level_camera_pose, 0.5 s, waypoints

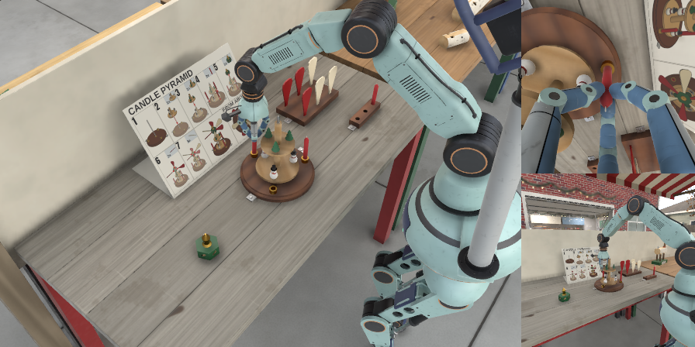R -30 1040 1099, 0 100 0, -5 0 100, 7, tips 0 -13 145, 8 5 146, -11 6 146. Base. Camera 1149, -1 74 67, 100 1 0
R492760525500600500495500600007t500500500i500500500m500500500 B500500500

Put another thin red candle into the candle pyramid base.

R492761525500600500495500600000t500511494i486493491m514490490
